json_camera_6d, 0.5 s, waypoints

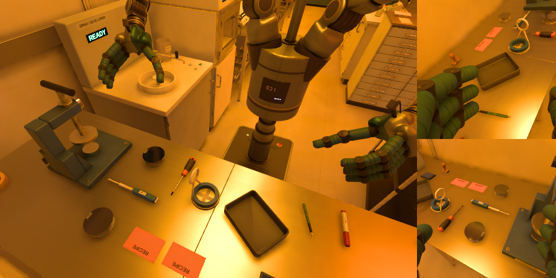R -316 -256 883, 4 97 -24, -100 4 -4, 194, tips 0 -113 232, 37 110 235, 0 110 235, -37 110 235. L 436 74 670, -83 55 9, -21 -46 86, 126, tips 0 128 229, 37 -26 238, 0 -26 238, -37 -27 238. Camera 782, 2 -70 -71
{"right": {"position": [-0.316, -0.256, 0.883], "rotation": [0.026, -0.242, -0.970, -0.999, 0.037, -0.036], "gripper": 0.194, "thumb": [0.000, -0.113, 0.232], "index": [0.037, 0.110, 0.235], "middle": [0.000, 0.110, 0.235], "ring": [-0.037, 0.110, 0.235]}, "left": {"position": [0.436, 0.074, 0.670], "rotation": [-0.521, -0.695, -0.496, -0.209, -0.460, 0.863], "gripper": 0.126, "thumb": [0.000, 0.128, 0.229], "index": [0.037, -0.026, 0.238], "middle": [0.000, -0.026, 0.238], "ring": [-0.037, -0.027, 0.238]}}

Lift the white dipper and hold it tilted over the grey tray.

{"right": {"position": [-0.317, -0.254, 0.889], "rotation": [0.344, -0.161, -0.925, -0.939, -0.043, -0.341], "gripper": 0.160, "thumb": [0.000, -0.098, 0.232], "index": [0.037, 0.087, 0.235], "middle": [0.000, 0.087, 0.235], "ring": [-0.037, 0.087, 0.235]}, "left": {"position": [0.383, 0.071, 0.681], "rotation": [-0.472, -0.488, -0.734, -0.442, -0.590, 0.676], "gripper": 0.105, "thumb": [0.000, 0.128, 0.229], "index": [0.037, -0.005, 0.230], "middle": [0.000, -0.005, 0.230], "ring": [-0.037, -0.005, 0.230]}}
